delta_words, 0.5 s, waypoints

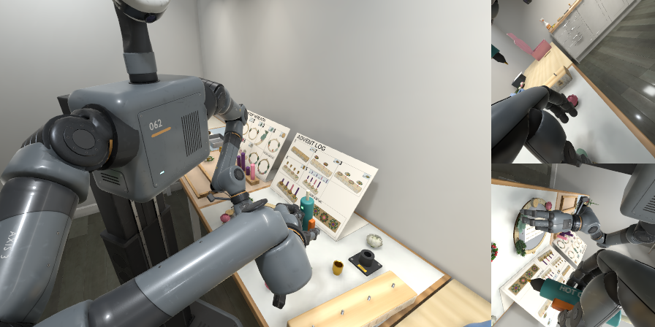R 133 397 437, 76 40 52, -57 0 82, 33, tips 17 19 124, 26 69 125, 6 68 126, -13 41 61. L 3 611 594, 12 99 -3, -44 8 89, 64, tips 16 -6 124, 27 -87 125, 6 -87 125, -13 -40 66. Base. Camera 680, -1 47 88, 100 1 0

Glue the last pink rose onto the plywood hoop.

R right 0 tipaway 0 close 15t500510499i500494499m500496499r500500500 L right 60 down 4 near 112 tipaway 4 cw 36 tipright 5 open 1t500500500i500500500m500500500r500500500
